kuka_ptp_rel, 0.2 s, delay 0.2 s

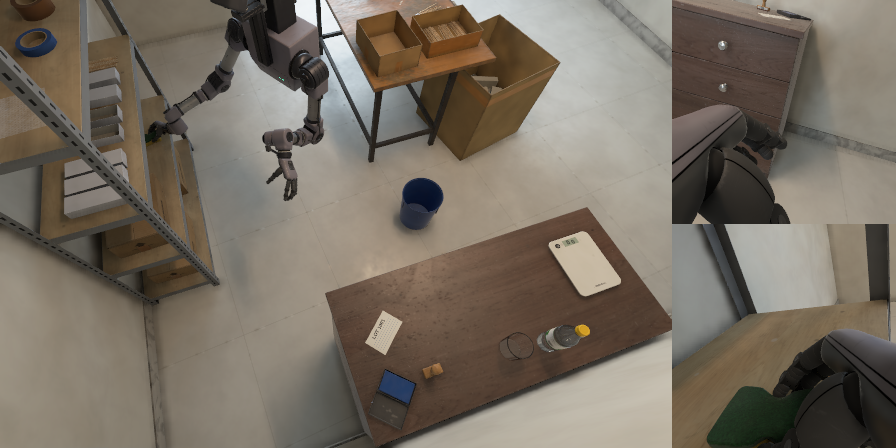R joints 18 24 65 141 59 -38, 571 -557 524, 72 -33 -62, -38 -92 5, 40, tips 15 17 125, 23 71 125, 5 72 126, -11 40 64, -27 38 59. L joints 0 -2 132 -35 -87 91, 449 363 766, 71 -6 -70, -4 -100 5, 96, tips 15 12 123, 26 -105 124, 5 -106 125, -16 -106 122, -40 -102 103. Torso joints 209. Base. Camera 911 1118 2093, -34 -31 -89, -66 76 -1

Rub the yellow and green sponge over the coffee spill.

R: PTP_REL {A1 -1.79, A2 4.01, A3 -1.15, A4 3.55, A5 -2.77, A6 0.83}
R: GRIP(24.9)
L: PTP_REL {A1 0.18, A2 0.08, A3 -0.14, A4 0.05, A5 -0.02, A6 0.04}
